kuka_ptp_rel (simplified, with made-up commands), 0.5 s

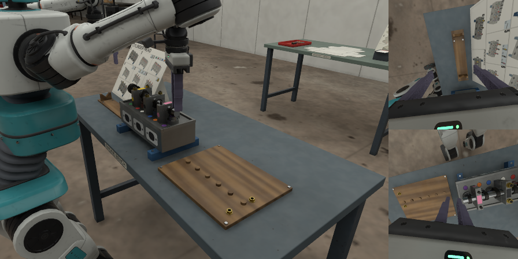R joints 131 52 -125 119 -69 78 87, 387 -237 184, 0 1 -100, 50 86 1, 22. L joints 105 62 -90 102 -80 101 -57, 443 324 215, 0 0 -100, 99 -15 0, 128. Torso joints 359. Base. Camera -178 -865 504, 65 63 -43, 70 -71 1

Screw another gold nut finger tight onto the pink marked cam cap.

R: PTP_REL {A1 -6.22, A2 24.56, A3 3.00, A4 4.73, A5 -13.38, A6 9.19, A7 -39.18}
L: PTP_REL {A1 0.02, A2 -0.01, A3 0.01, A4 -0.05, A5 0.02, A6 0.02, A7 -0.03}
